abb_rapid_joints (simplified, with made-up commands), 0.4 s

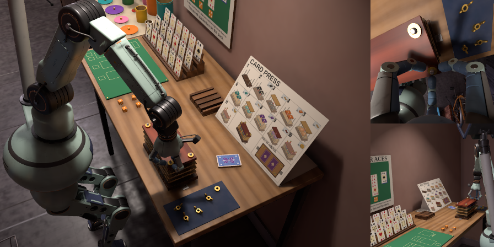R joints 58 20 106 16 50 73, 251 -384 122, 6 4 -100, -77 -63 -7, 27, tips 0 -22 132, 19 11 133, -19 11 133. Torso joints 227. Base. Camera -50 -1092 1079, 32 63 -71, 89 -45 0
MoveAbsJ [57.9,19.9,106.0,16.1,50.1,72.5], v10, fine, tool0;
g_MoveTo 27.3;
Set_thumb [0.0,-21.7,132.5];
Set_index [18.9,11.0,132.6];
Set_middle [-18.6,10.5,132.7];
Set_torso [227.5];
Set_base [0.0,0.0,0.0];

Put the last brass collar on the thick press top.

MoveAbsJ [57.8,19.7,100.8,14.8,55.3,75.6], v100, fine, tool0;
g_MoveTo 27.7;
Set_thumb [0.0,-21.3,132.7];
Set_index [19.3,11.1,132.5];
Set_middle [-18.4,10.0,132.8];
